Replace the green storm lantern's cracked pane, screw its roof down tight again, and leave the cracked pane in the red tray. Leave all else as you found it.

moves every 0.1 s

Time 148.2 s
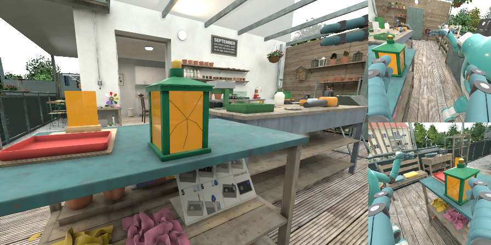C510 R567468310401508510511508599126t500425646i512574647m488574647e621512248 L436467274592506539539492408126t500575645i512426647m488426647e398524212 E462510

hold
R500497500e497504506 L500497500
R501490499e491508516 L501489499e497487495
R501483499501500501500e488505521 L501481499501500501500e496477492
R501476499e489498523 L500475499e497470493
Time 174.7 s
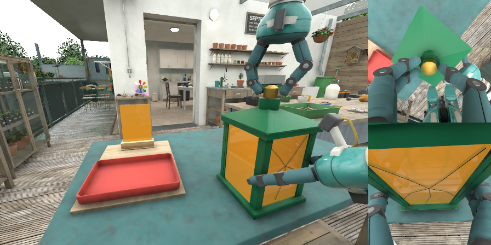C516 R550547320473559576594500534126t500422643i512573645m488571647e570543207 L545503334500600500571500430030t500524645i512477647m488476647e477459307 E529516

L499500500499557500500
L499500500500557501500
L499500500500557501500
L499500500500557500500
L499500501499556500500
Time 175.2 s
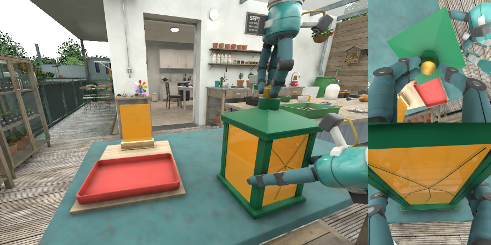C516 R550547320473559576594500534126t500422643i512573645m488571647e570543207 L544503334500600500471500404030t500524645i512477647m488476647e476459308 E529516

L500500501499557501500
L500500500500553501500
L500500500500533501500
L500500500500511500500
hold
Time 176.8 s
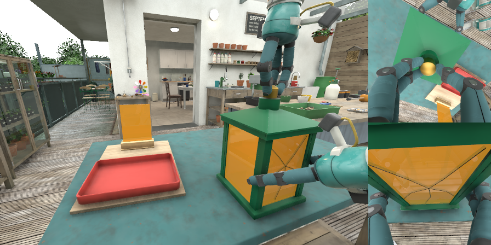C516 R550547320473559576594500534126t500422643i512573645m488571647e570543207 L544503334500600500432500427017t500517644i512482646m488483645e476459308 E529516

L501499500501445499500e501503500
L501499500500444499500
L501499500500443499500
L500499501501443499500
L500499501501443500500t500472485i500523490m500522491
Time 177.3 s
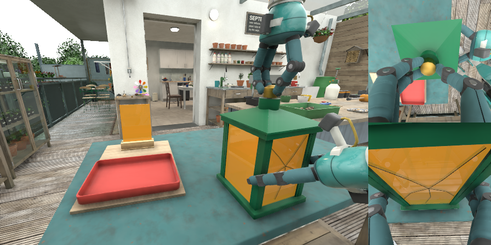C516 R550547320472559576594500534126t500422643i512573645m488571647e570543207 L545503334501600500531500405017t500517644i512482646m488483645e477460308 E529516

L500499501500443500500
L500499501500444499500
L499499501501443499500
L499499501501444500500
L499499501500444500500
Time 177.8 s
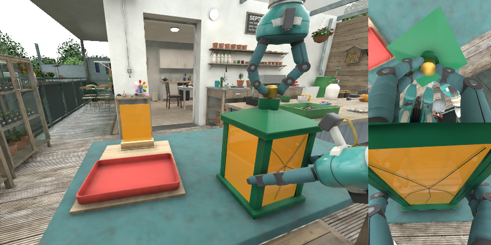C516 R550547320472559576594500534126t500422643i512573645m488571647e570543207 L545503334500600500598500482017t500517644i512483646m488483646e477459307 E529516

L499499501500443499500t500473486i500522491m500521491
L499499500501443499500
L499499500500444500500
L499499500500443500500
L499499500500443500500e500504500
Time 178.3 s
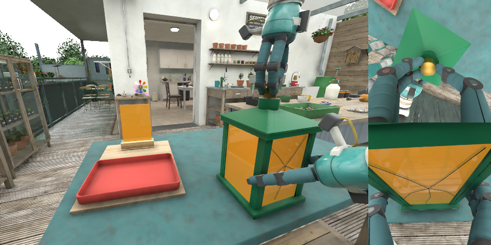C516 R550547320472559576594500534126t500422643i512573645m488571647e570543207 L545503335500600500563500578017t500517644i512483646m488483646e477459307 E529516

L499499500500443499500
L499499499500444499500t500474487m500520492
L499499499501444500500
L499499499500443500500
L500499499500443499500
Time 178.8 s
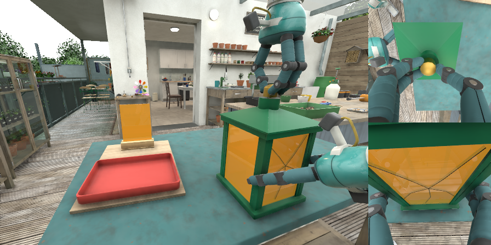C516 R550546319472559576594500534126t500422643i512573645m488571647e570543207 L544503335500600500461500592017t500517644i512483646m488483646e477460308 E529516

L500499499501444499500
L500499499501443499500
Rt500510504i500492503 L500499499500443499500t500475488i500521492
L500499499500448499500
L500499499500467500500
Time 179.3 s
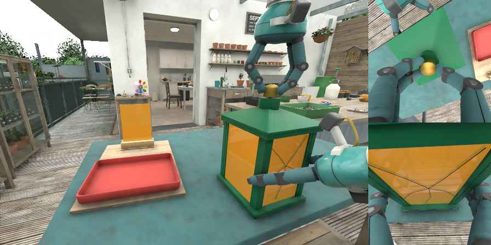C516 R550546319472559576594500534126t500422643i512573646m488571647e570543207 L544503335500600500401500512017t500517644i512483646m488483646e477461308 E529516

L500499500500488500500i500520491m500519492
Lt500476488
Li500520492
Lt500482492i500515494m500514495
Lt500494498i500505499m500505499
L500500500500502500500t500501500i500499500m500499500
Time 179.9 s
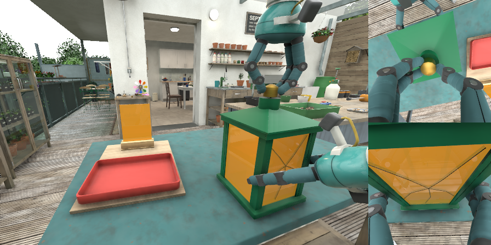C516 R550546319472559576594500534126t500422643i512573646m488571647e570543207 L544502335500600500400500502019t500519645i512482646m488482646e477461308 E529516

L500500500500506500500t500502500i500498500m500498500
L500500500500513500500t500502500i500497500m500497500
L500500500500531501500t500502500
L500500501500548501500
L501500501500555501500i500499500m500499500
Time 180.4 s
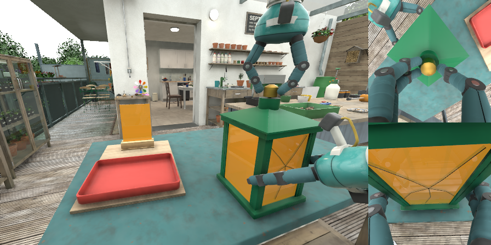C516 R550546320473559576594500534126t500422643i512573646m488571647e570543207 L544503335500600500416500555026t500522645i512479646m488479646e477460308 E529516

L501500500500556500500t500501500i500498500m500498500
L500500500499557501500t500502500
L500500501499557501500
L501500500500557501500t500502501m500499500
L501500500500557501500
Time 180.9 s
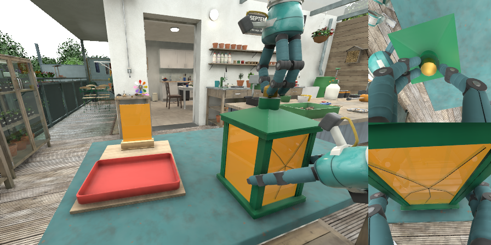C516 R550546320473559576594500534126t500422643i512573646m488571647e570543207 L545503335500600500509500600030t500524645i512477647m488477646e477459308 E529516

L500500500499557501500
L501500500499557500500
L501500500500557500500e500503500
L500499499500557500500
L500500499500556501500
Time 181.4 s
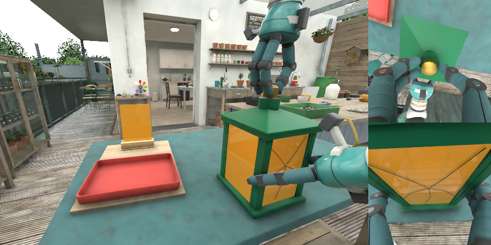C516 R550547320473559576594500534126t500422643i512573646m488571647e570543207 L545503335500600500592500539031t500525646i512477647m488477646e477460307 E529516

L500500500500557501500
L500500499500557501500
L500500499499556501500
L500500500499557501500
L500500500500557500500
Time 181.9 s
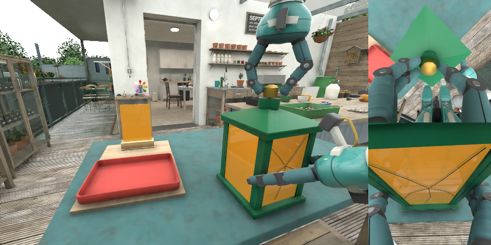C516 R550547320473559576594500534126t500422643i512573646m488571647e570543207 L545503334500600500578500437031t500525646i512477647m488477646e478459307 E529516

L499500500500557500500
L499500500499557501500
L500500499499557501500
L500500499500556500500
L499500500500557500500
